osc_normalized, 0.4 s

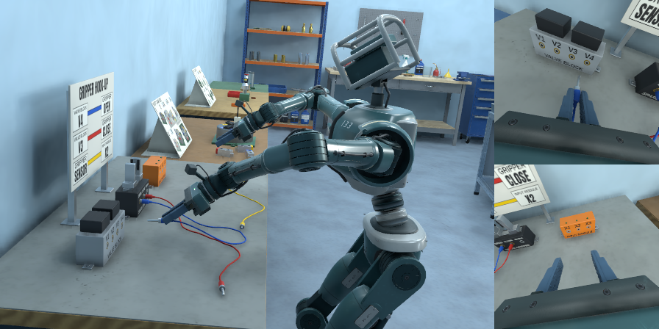R 518 -293 175, 82 -1 -58, 0 -100 1, 54. L 610 271 76, 78 14 -60, 18 -98 0, 13. Base. Camera 387 1661 608, 1 -97 -25, -100 -3 7

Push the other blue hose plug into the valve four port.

[0.000, 0.000, 0.000, 0.000, 0.000, 0.000, 0.02, 0.198, 0.038, -0.105, 0.002, -0.001, -0.249, 1.00, 0.000, 0.000, 0.000]
